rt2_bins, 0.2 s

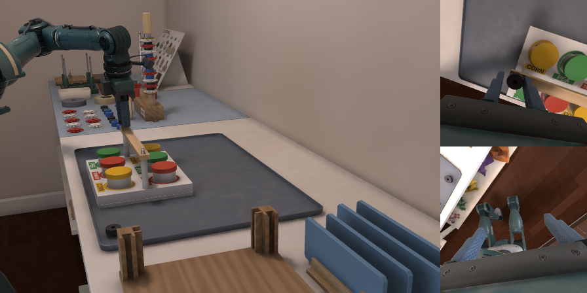R 269 -175 296, -1 0 -100, 0 -100 0, 110. L 258 463 136, -5 18 -98, 63 -76 -17, 36. Base. Camera 860 -733 448, -26 92 -29, 96 27 -2

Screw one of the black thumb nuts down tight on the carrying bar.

0 128 128 128 128 128 128 0 128 128 128 122 117 194 172 128 128 128
